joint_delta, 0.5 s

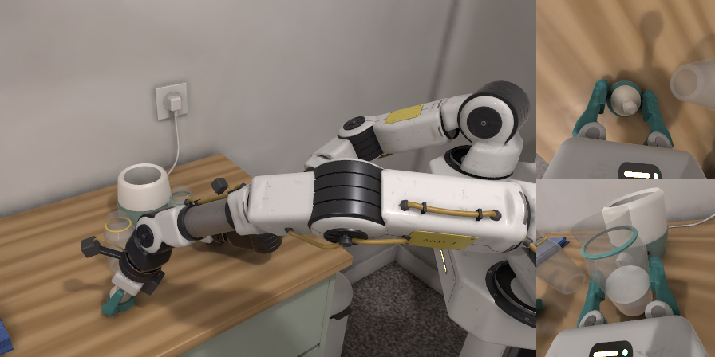R joints 30 116 75 83 -21 -73 104, 646 -80 926, 95 -26 -16, -26 -97 0, 61. L joints 11 78 34 54 123 -30 29, 696 125 897, 50 -4 -87, -8 -100 0, 46. Torso joints 736. Camera 367 695 1531, 11 -84 -53, -99 -15 4

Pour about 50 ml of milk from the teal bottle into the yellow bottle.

R506497499509500504499490 L516454514541502488496490
